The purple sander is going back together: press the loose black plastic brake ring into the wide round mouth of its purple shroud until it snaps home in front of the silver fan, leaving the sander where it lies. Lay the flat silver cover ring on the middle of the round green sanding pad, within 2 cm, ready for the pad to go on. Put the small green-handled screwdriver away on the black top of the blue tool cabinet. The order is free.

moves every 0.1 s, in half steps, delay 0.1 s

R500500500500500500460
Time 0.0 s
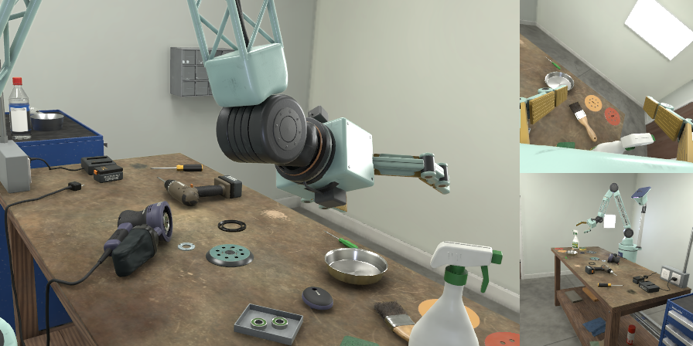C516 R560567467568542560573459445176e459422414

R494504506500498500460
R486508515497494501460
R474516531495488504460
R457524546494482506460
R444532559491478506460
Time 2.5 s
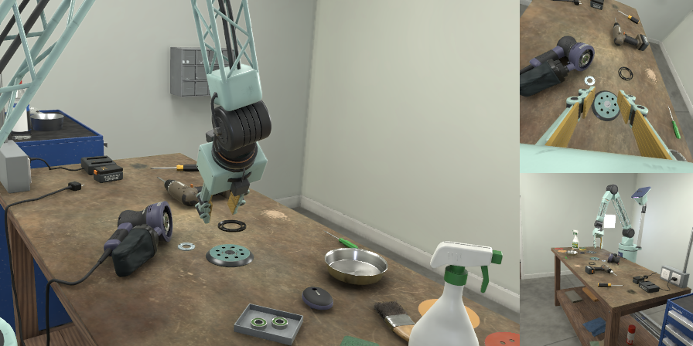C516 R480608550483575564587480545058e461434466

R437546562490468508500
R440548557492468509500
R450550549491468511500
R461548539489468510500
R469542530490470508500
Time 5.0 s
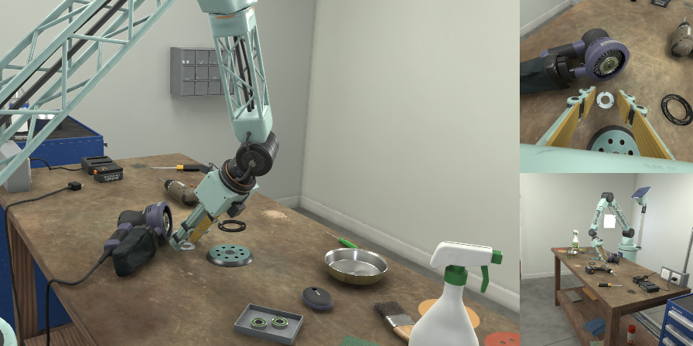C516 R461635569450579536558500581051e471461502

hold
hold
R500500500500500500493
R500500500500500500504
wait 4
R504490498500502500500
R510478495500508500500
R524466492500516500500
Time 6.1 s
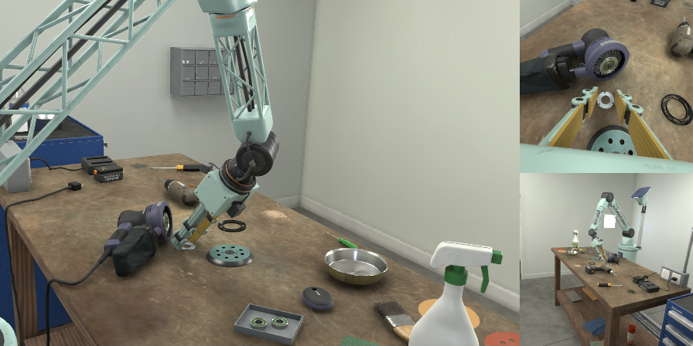C516 R461635569450579536559500581044e471461501

R540460490500522500500
R557464484500528500500
R570476483500534500500
R574492480500538500500
R574504480500536500500
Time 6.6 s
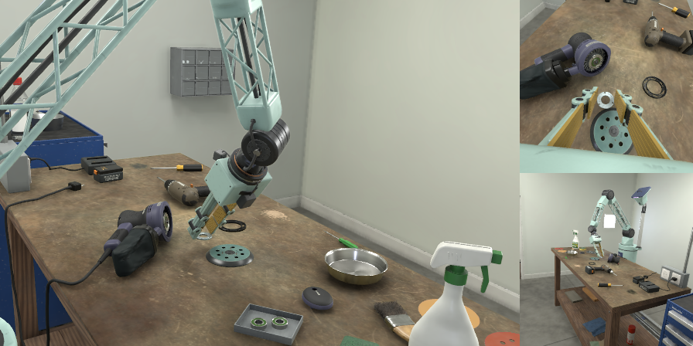C516 R474626566460579547576500565044e472453490

R564518484501532498500
R548526488499526497500
R528528494499516497500
R514524497498508499500
R504516500
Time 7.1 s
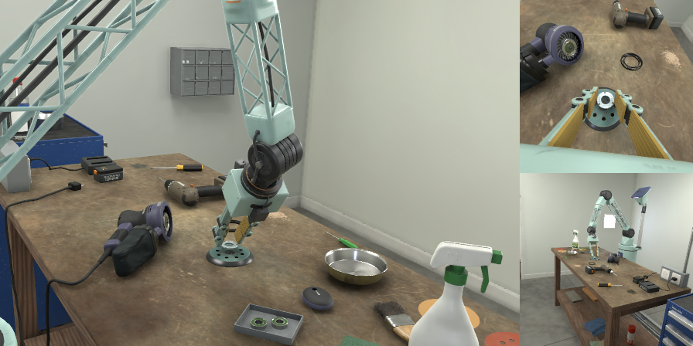C516 R489630562473578556590500543044e478455485

R500506500
R498502499
R500502500
hold
hold
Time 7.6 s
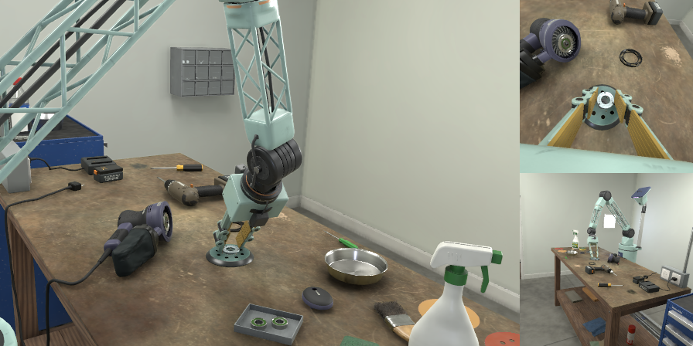C516 R489633561474579556591500542044e479456486

R500500500500500500513
hold
hold
hold
hold
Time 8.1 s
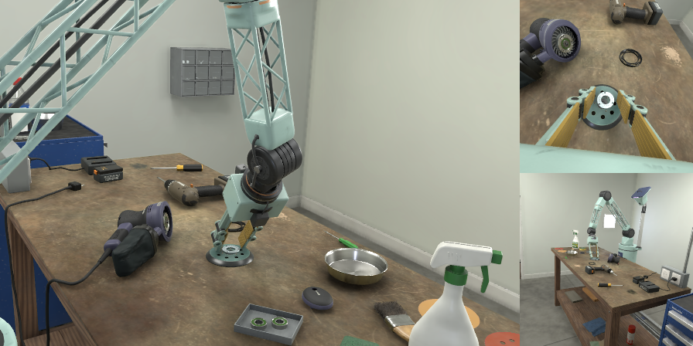C516 R490633562474579556591500542057e479456486

R498488506
R498476518500502500500
R498462541500506500500
R497458564503508499540
R498464586503510499540
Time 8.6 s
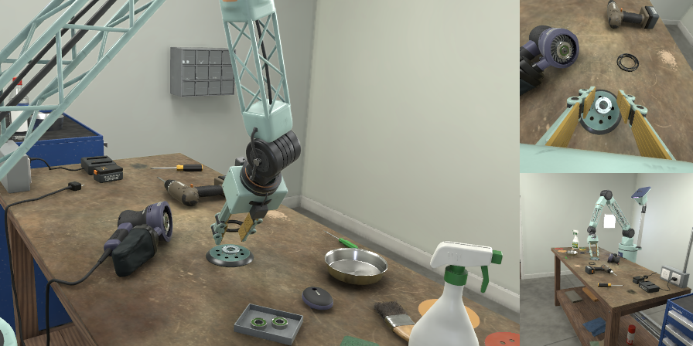C516 R489628566475579557592500540057e475453486

R498476598504510500540
R497490607504510500534
R498502605504510500500
R497512599506510499500
R498520589507510500500
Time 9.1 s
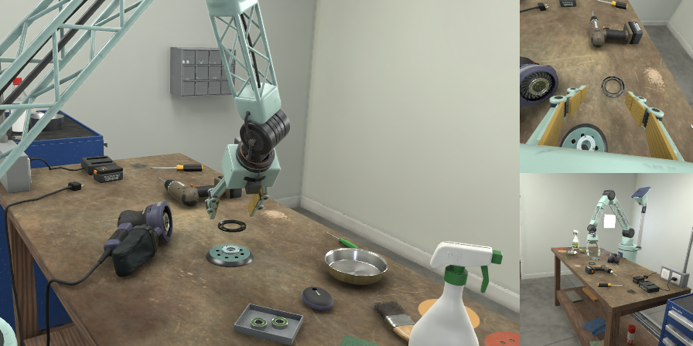C516 R488623592479578559595501532100e467455497

R499518566507510500500
R501516540
R499506516
R501504503503502499500
hold
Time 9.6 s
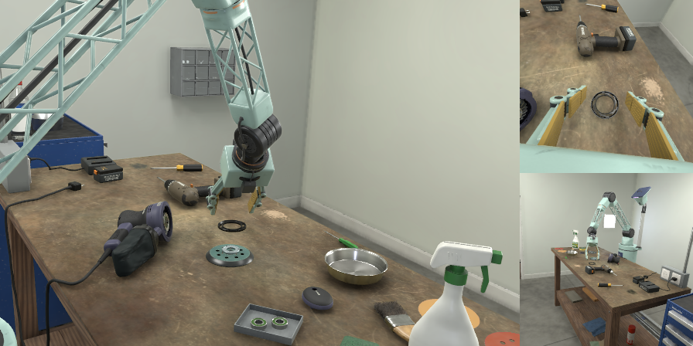C516 R488627608483576562596500527100e465461506

hold
R502508501
R502514501
R502522501
R501526498503502499500
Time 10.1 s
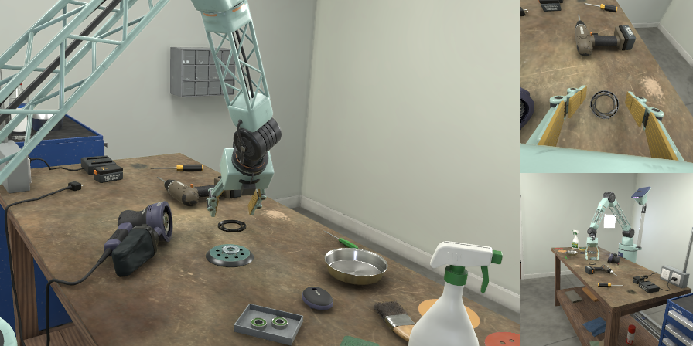C516 R488629608483576563597500526100e466464508

R501528498
R500526500
R500516500
R500508500
hold
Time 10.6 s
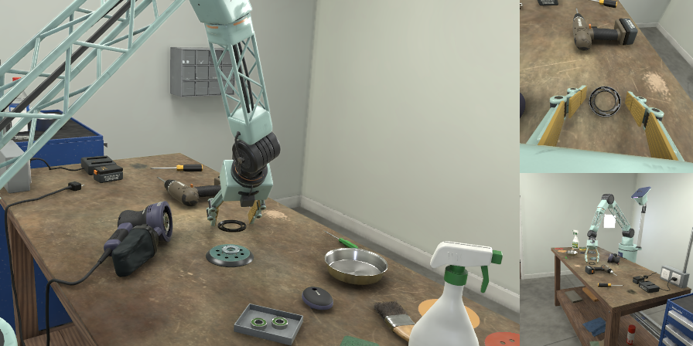C516 R488635608484575564597500525100e468467510

hold
hold
R500500500500500500477
hold
hold
hold
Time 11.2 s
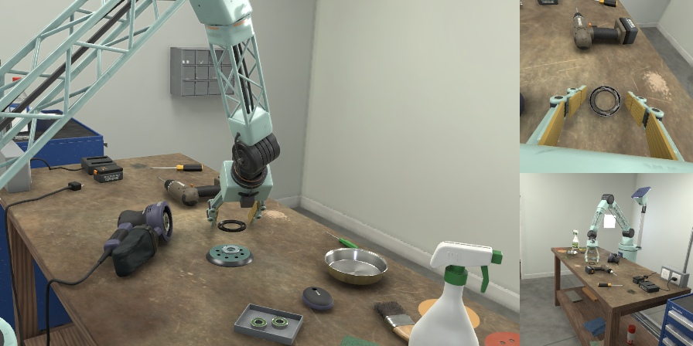C516 R488635608484575564597499525098e469467510

hold
hold
hold
R500500500500500500494
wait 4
R498488499501496498500
R498474496504490493500
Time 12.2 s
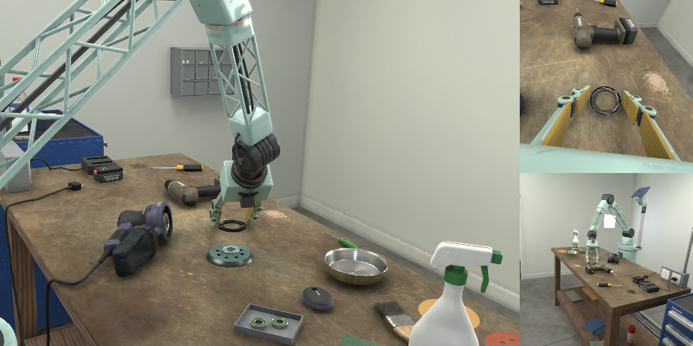C516 R488635608484575564597499526081e469467510

R496462491509476486500
R495460490512462477500
R496466488515450472500
R494470487520442468500
R493476484521438466500
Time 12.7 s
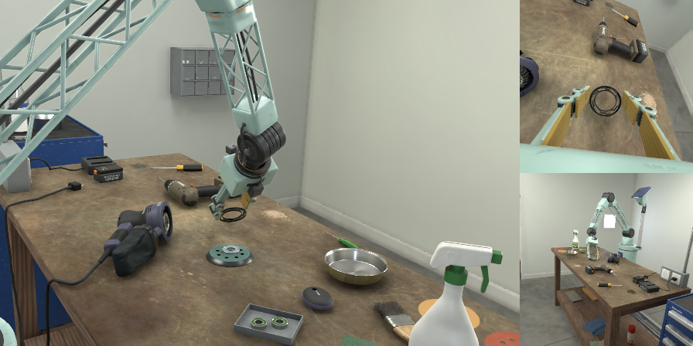C516 R487625605478572566581476554081e468462505

R492478483521436466500
R491482480523438467500
R489484479523438467500
R488484478525438468500
R488486478524438470500
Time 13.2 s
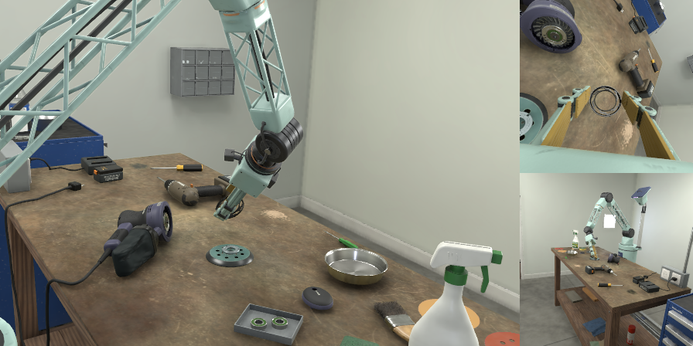C516 R484620600463568563524442578081e473462500

R486488477525438471500
R483490478528438470500
R483492478528438470500
R484494476529438473500
R483496478528436475500
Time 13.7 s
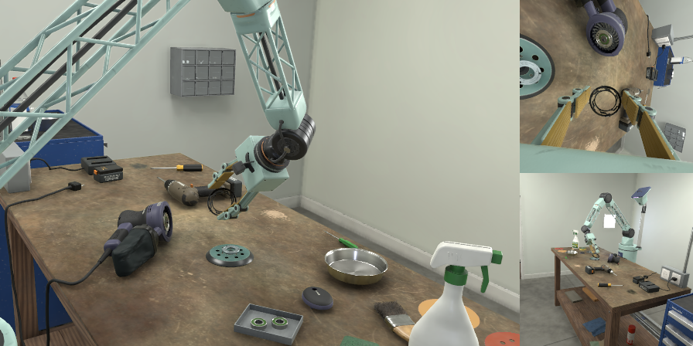C516 R480617593448567554461426555081e476463499

R482498477529436476500
R481500478528436478500
R479502477530436479500
R479504480531434481500
R478504482530434483500
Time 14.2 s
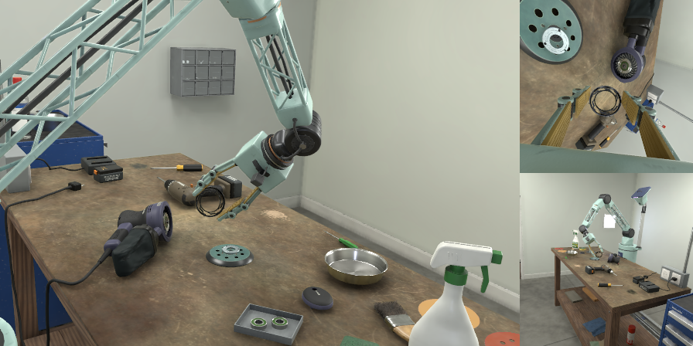C516 R475616587436567537427432496081e478467501

R477506483530434486500
R476508482532434487500
R479510484531434489500
R476510485529434492500
R474514488528432494500
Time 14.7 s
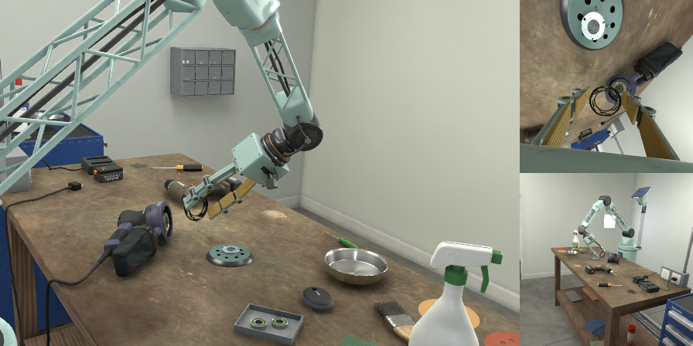C516 R469618582429569514442453434081e477473508

R473518490527434498500
R470524491521442501500
R466530490515452502500
R468526494510468504500
R478520498503484502500
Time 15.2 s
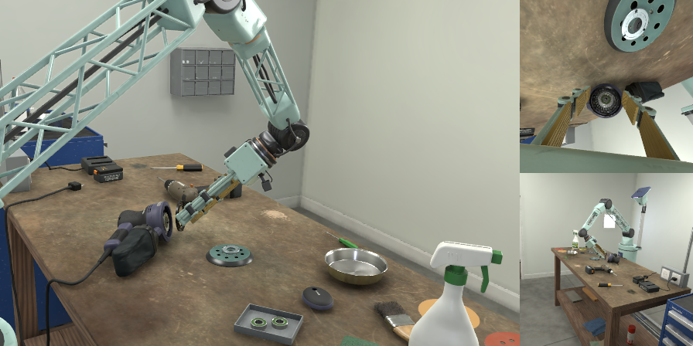C516 R461624579428569489487471405081e473482520

R489512498
hold
hold
hold
R496500500
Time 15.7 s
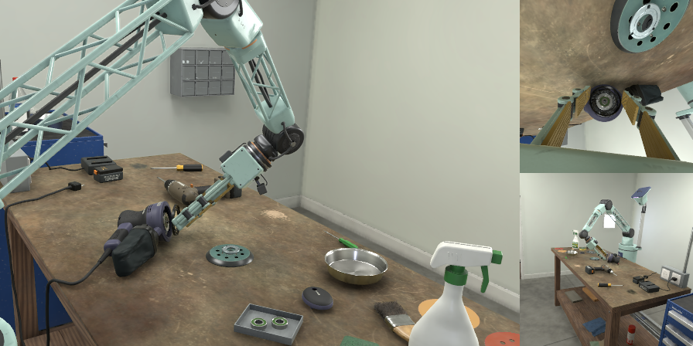C516 R459626579428568486491471405081e471484523

R491500499501500498500
R486502500
R485502502
R483504504
R485504502501500498500
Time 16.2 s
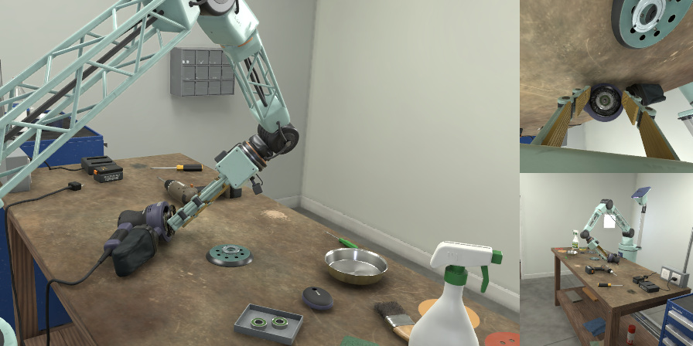C516 R455627579429569486491472405081e470483523

R490504501500500496500
R496502500500500496500
R496502500500500493500
R496500500499500490500
R497500501499500490500
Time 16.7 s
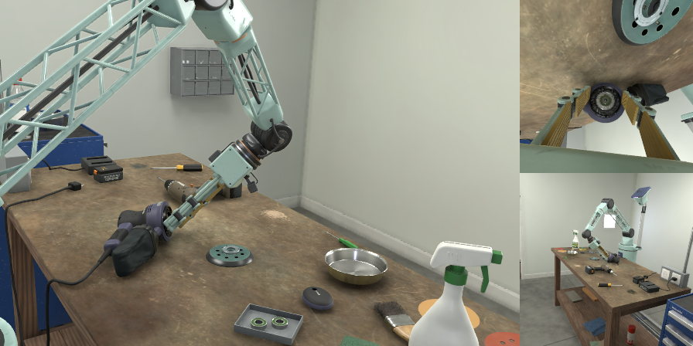C516 R453628579432572487489472404081e467481523

R497500501
hold
R497502501500500500500
hold
hold
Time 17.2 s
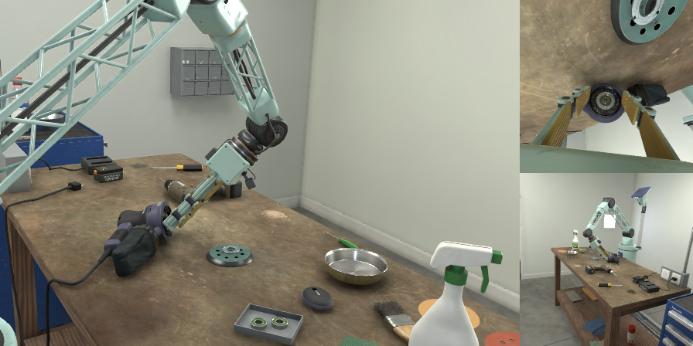C516 R453627579435575487488473405081e464478523

R500500500
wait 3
R500500500500500500510
R500500500500500500508
hold
hold
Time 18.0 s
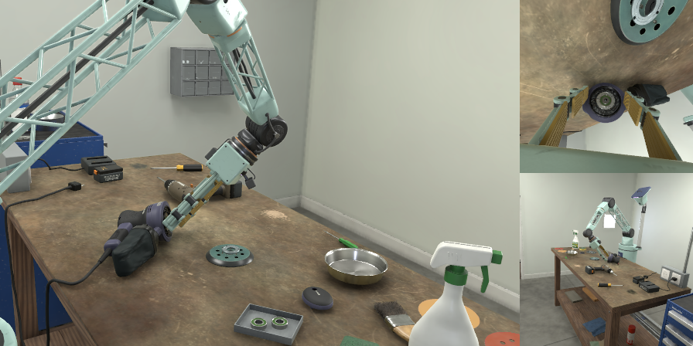C516 R453627579435575487488473405089e464478523

hold
R507496500499500497500
R512494500
hold
R504500500
R501500498500500500464
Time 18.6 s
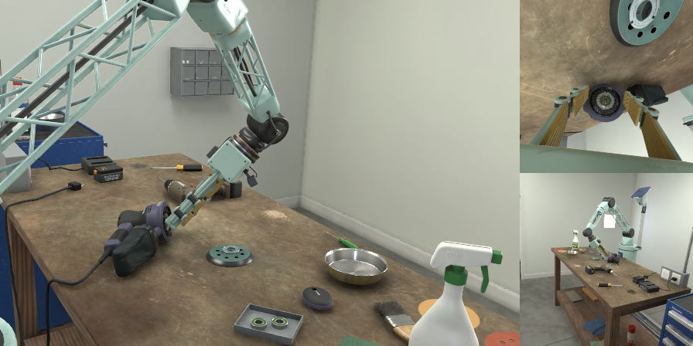C516 R455626579436576486488473405089e464477522

hold
R500500500
hold
hold
hold
